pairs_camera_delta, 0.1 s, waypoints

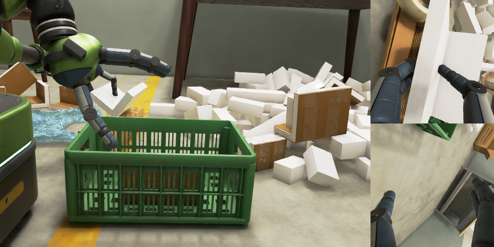R -79 -33 556, 80 58 17, 52 -80 31, 126, tips 0 -75 146, 12 74 147, -12 75 147. L -264 -98 1216, 52 65 56, 82 -56 -12, 17, tips 0 18 144, 12 -16 146, -12 -17 146. Camera 419, 5 -96 -26

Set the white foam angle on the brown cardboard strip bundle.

R: position x=+0 y=+0 z=+1 rotation rx=+0.2 ry=-0.4 rz=-0.1 thumb thumb_x=+0 thumb_y=+1 thumb_z=+0 index index_x=+0 index_y=+0 index_z=+0 middle middle_x=+0 middle_y=+0 middle_z=+0 | L: position x=-1 y=+5 z=+3 rotation rx=+0.1 ry=-0.2 rz=+0.2 grip=-14 thumb thumb_x=+0 thumb_y=-7 thumb_z=-3 index index_x=+0 index_y=+5 index_z=-2 middle middle_x=+0 middle_y=+5 middle_z=-2
